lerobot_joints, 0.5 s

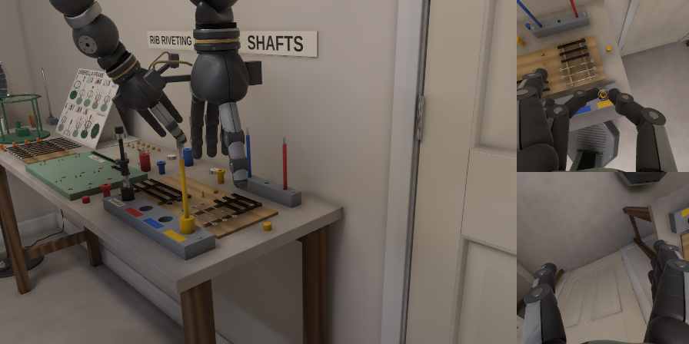R joints -39 133 22 112 -54 21 52, 483 -373 274, 0 0 -100, 0 100 0, 126, tips 0 -75 145, 23 74 147, 0 74 147, -23 74 147. L joints 116 -15 -117 111 -72 -13 -54, 471 -66 245, 55 8 -83, 5 -100 -6, 10, tips 0 16 144, 23 -78 145, 0 -12 146, -23 -77 145. Torso joints 833. Base. Camera 325 -989 465, 30 90 -32, 94 -33 -4
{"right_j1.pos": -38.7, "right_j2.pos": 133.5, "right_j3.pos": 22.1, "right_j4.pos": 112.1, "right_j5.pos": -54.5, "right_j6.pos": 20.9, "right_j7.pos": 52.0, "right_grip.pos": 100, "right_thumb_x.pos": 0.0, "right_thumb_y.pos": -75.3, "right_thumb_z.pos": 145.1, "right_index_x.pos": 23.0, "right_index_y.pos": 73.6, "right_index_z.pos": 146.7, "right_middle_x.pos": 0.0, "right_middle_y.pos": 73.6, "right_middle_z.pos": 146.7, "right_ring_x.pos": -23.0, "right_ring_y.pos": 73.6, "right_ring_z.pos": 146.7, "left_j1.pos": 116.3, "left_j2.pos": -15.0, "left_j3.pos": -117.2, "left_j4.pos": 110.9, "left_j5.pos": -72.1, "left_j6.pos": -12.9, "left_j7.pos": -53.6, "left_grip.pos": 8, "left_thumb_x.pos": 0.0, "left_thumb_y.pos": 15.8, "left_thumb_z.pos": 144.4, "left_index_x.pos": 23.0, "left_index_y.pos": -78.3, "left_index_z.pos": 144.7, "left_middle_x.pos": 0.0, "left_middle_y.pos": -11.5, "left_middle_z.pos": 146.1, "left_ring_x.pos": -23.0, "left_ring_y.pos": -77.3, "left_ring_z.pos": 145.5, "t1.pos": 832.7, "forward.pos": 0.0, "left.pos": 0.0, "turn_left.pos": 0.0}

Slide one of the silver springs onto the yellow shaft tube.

{"right_j1.pos": -38.7, "right_j2.pos": 133.5, "right_j3.pos": 22.1, "right_j4.pos": 112.1, "right_j5.pos": -54.5, "right_j6.pos": 20.9, "right_j7.pos": 52.0, "right_grip.pos": 100, "right_thumb_x.pos": 0.0, "right_thumb_y.pos": -75.3, "right_thumb_z.pos": 145.1, "right_index_x.pos": 23.0, "right_index_y.pos": 73.6, "right_index_z.pos": 146.8, "right_middle_x.pos": 0.0, "right_middle_y.pos": 73.6, "right_middle_z.pos": 146.7, "right_ring_x.pos": -23.0, "right_ring_y.pos": 73.6, "right_ring_z.pos": 146.8, "left_j1.pos": 114.9, "left_j2.pos": -15.8, "left_j3.pos": -118.6, "left_j4.pos": 110.1, "left_j5.pos": -71.5, "left_j6.pos": -14.2, "left_j7.pos": -53.5, "left_grip.pos": 0, "left_thumb_x.pos": 0.0, "left_thumb_y.pos": 5.4, "left_thumb_z.pos": 139.9, "left_index_x.pos": 23.0, "left_index_y.pos": -78.4, "left_index_z.pos": 144.7, "left_middle_x.pos": 0.0, "left_middle_y.pos": 4.1, "left_middle_z.pos": 138.8, "left_ring_x.pos": -23.0, "left_ring_y.pos": -77.2, "left_ring_z.pos": 145.5, "t1.pos": 832.7, "forward.pos": -0.1, "left.pos": -0.1, "turn_left.pos": 0.0}
